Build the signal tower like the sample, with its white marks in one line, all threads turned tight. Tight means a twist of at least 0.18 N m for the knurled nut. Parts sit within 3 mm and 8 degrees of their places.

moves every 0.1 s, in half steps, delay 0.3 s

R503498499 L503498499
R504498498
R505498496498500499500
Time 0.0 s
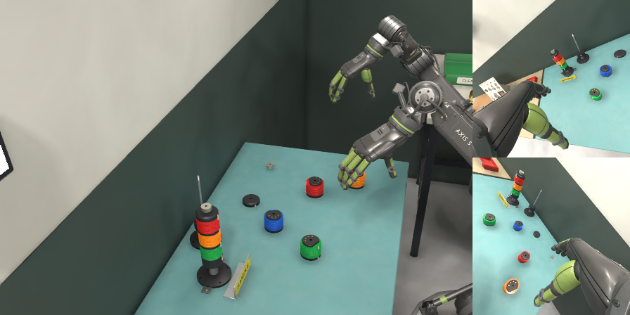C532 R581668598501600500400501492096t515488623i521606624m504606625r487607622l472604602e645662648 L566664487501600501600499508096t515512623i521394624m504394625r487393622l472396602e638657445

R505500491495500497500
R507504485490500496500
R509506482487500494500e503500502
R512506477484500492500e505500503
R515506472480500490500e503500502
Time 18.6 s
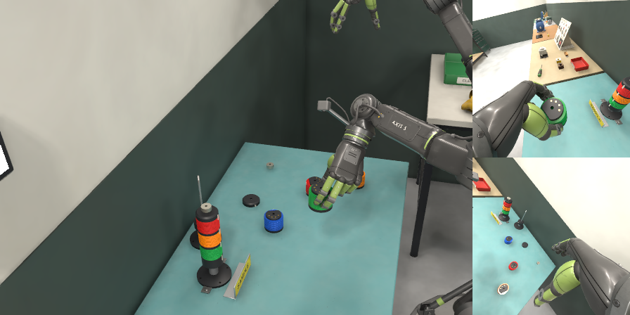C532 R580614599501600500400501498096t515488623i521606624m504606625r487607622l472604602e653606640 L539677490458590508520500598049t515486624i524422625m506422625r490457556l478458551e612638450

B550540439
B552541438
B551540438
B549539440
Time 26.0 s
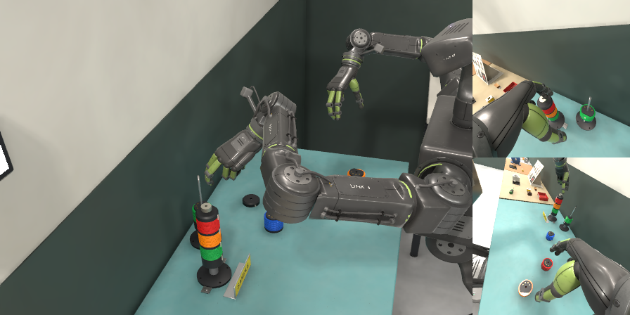C532 R581684601520594474419501442090t515494624i524599626m506599625r490540566l478539559e662649624 L485674513482593531586500551082t515502624i524405626m506404626r490459566l479461559e518637437

R513600494496476495500 L533498450494536499500e528510424
R511594493496478495500 L533498450494536499500e533510424
R510570495498484496500e472520507 L532500452494536499500
R508544495498488499500 L532500452494536499500
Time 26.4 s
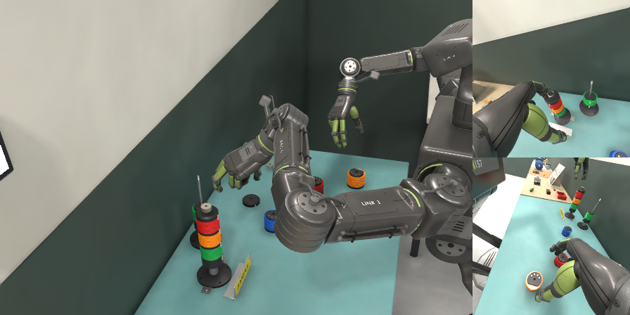C532 R584708600529592473432500427090t515494624i524599626m506599625r490540566l478539559e658651625 L493674503491595530597500526082t515502624i524405626m506404626r490459566l479461559e522640421

R504520498500494500500 L532498452494536499500
R501504498 L533498450496538500500
L534498453494538501500
L534500453494536501500
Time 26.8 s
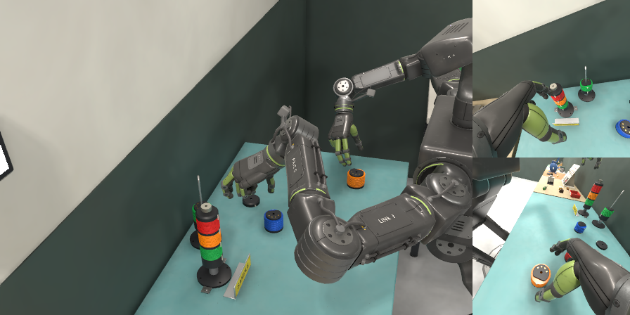C532 R586722600534591475441500419090t515494624i524599626m506599625r490540566l478539559e652655627 L500674493500596527600500499082t515502624i524405626m506404626r490459566l479461559e530642405

L532500456494534501500
L530500460494532501500
L524498468494524501500
L515498479497516501500
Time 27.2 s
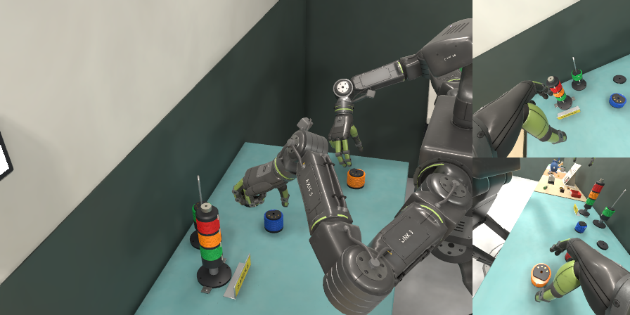C532 R586722599534591475441500419090t515494624i524599626m506599625r490540566l478539559e651655627 L507674483506597523596501471082t515502624i524405626m506404626r490459566l479461559e540648392

L506498490
L502500497500502500500
L501498498
hold
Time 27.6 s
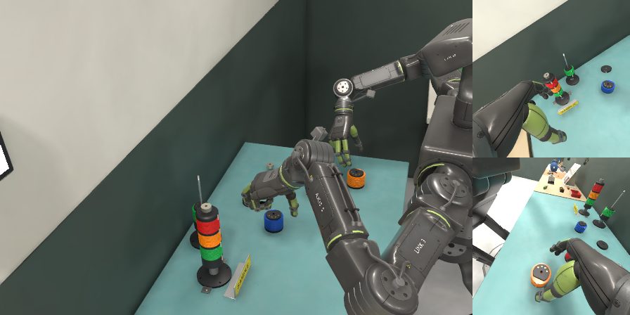C532 R586722599534591475441500420090t515494624i524599626m506599625r490540566l478539559e651655627 L512674477509598519590501456082t515502624i524405626m506404626r490459566l479461559e547652386

hold
hold
R502500501 L503500499
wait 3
R503512495t500505500i500496500m501495500
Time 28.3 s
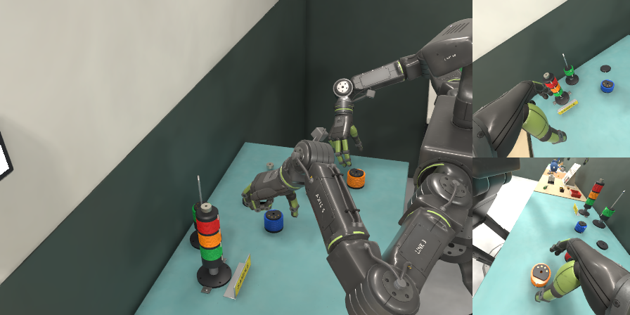C532 R586722600534591475441500420090t515494624i524599626m506599625r490540566l478539559e651655627 L512674477509598519590501456082t515502624i524405626m506404626r490459566l479461559e548652385

R505528489
R508544484t500505500i500496500m500495500
R511556483t500504500i500497500m500496500
R510554487t500501500i500501500m500499500
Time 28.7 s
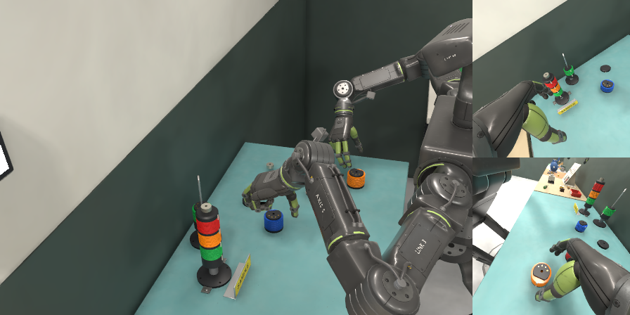C532 R587724599534591475441500420085t515497624i524597626m506597625r490540566l478539559e651655627 L512675477509598519590501456082t515502624i524405626m506404626r490459566l479461559e548652385

R507544493t500509501i500497500m500496500r500500499
R505532496t500501500m500499500r499500500
R501522498t500507500m500496500r500500499
R501512498t500497499m500501500r500500501
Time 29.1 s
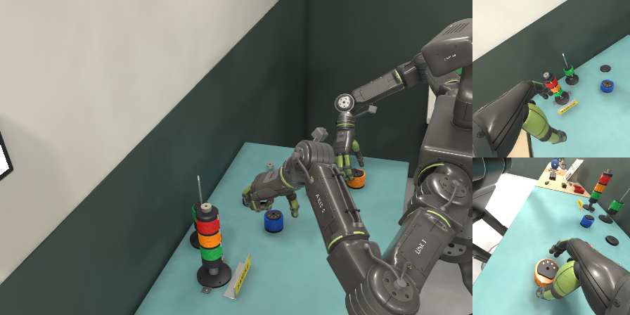C532 R588736596534591475441500419078t515501624i524595626m506593625r490540566l478539559e649658627 L512675477509598519590501456082t515502624i524405626m506404626r490459566l479461559e548652385

Rm500501500
hold
hold
Rt500506500i500496500m500495500
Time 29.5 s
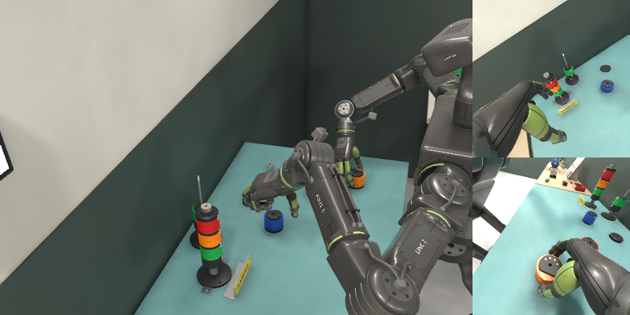C532 R589740596534591475441500420071t515505624i524592626m506591625r490540566l478539559e648660627 L512675477509598519590501456082t515502624i524405626m506404626r490459566l479461559e548652385

hold
Rt500506500m500495500
Rt500506500i500496500m500495500
Rt500505500m500495500
Rt500505500i500496500m500495500
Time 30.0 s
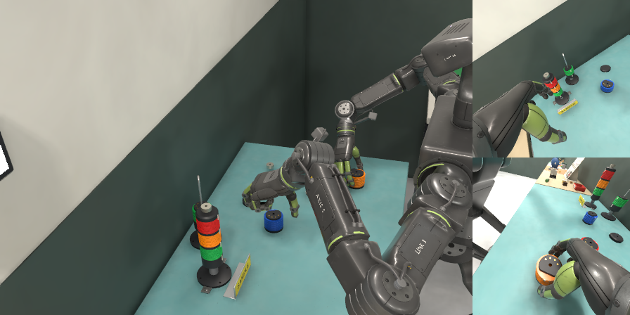C532 R589740596534591475441500419067t515506624i524589626m506588625r490540566l478539559e648660627 L512675477509598519590501456082t515502624i524405626m506404626r490459566l479461559e548652385

Rt500504500i500496500m500495500
Rt500504500i500496500m500495500
Rt500499500i500496500m500499500
Ri500496500m500501500
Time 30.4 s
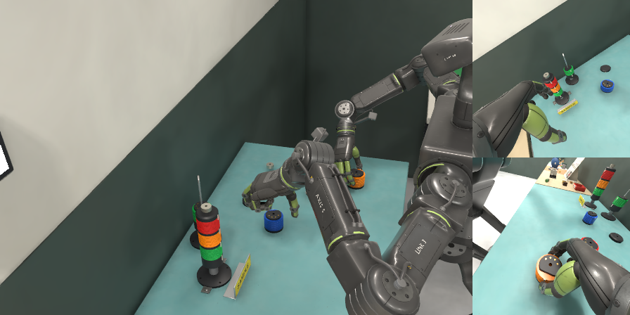C532 R589740596534591475441500419056t515512624i524585626m506583625r490540566l478539559e648660627 L512675477509598519590501456082t515502624i524405626m506404626r490459566l479461559e548652385

Ri500495500m500501500
Rt500506500i500498500m500497500r500500499
Rt501518498i499494499m500491498r500500497l501501499
Rt502528495i499489498m500487497l501501497
R500496500t502530494i499486498m500486496r500500497
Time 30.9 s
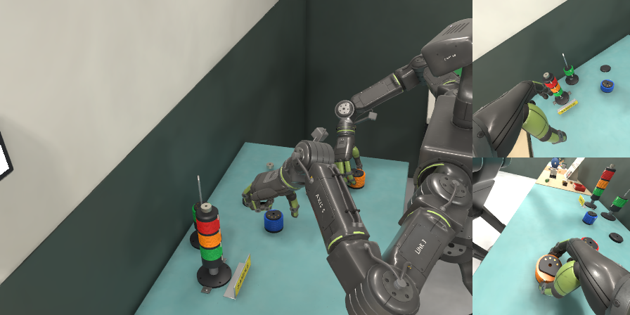C532 R589740596534591475441500420054t515511624i524579626m506581626r490540566l478539559e648660627 L512675477509598519590501456082t515502624i524405626m506404626r490459566l479461559e548652385

R500482500t502530493i499484497m500485496r500500497
R500464500r500500497l500500498
R496442495500502500500r500500497l500500498
R483428489500506500500r500500497l500501498
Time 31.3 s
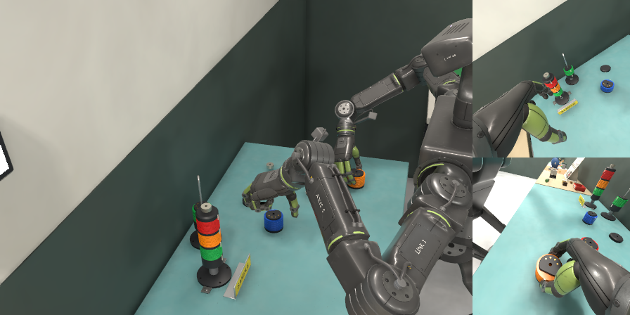C532 R589740596534591475441500420050t516515624i524580625m507579625r490540563l479540557e648660627 L512675477509598519590501456082t515502624i524405626m506404626r490459566l479461559e548652385

R458428481500512500500
R434436473498520499500r500501497l500501498
R421442468498524499500
R418444466500524500500
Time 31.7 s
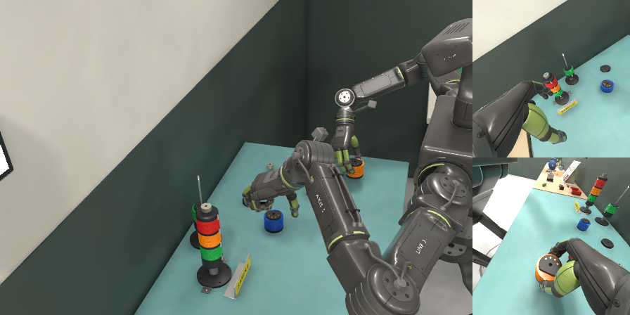C532 R585727595533591474438500422049t515515624i524579625m507579625r490540560l479540554e651657627 L512675477509598519590501456082t515502624i524405626m506404626r490459566l479461559e548652385

R418446466499524502500r500501498l500501498e452472498
R418446466499526502500e448470496
R421446465500526500500
R421446465499524502500r499502499
